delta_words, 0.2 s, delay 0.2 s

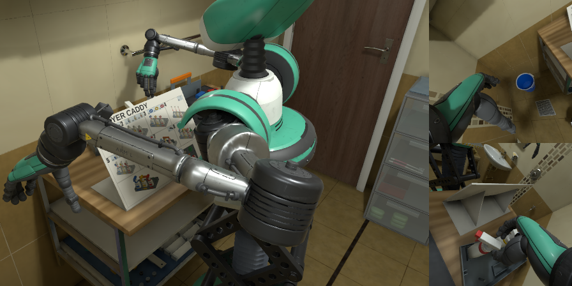R -232 588 1361, 1 100 0, -16 0 -99, 33, tips 15 23 124, 23 71 126, 6 71 126, -10 41 66, -21 39 59. L -298 462 531, 1 100 0, 94 -1 -35, 96, tips 15 12 123, 21 -106 124, 4 -106 125, -12 -107 122, -28 -104 102. Base. Camera 797, 2 52 86, 100 -4 0

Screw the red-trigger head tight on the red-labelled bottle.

R right 3 down 18 near 4 ccw 1 close 12t500505500i501493499m500493499l501500500 L right 0 B500500500
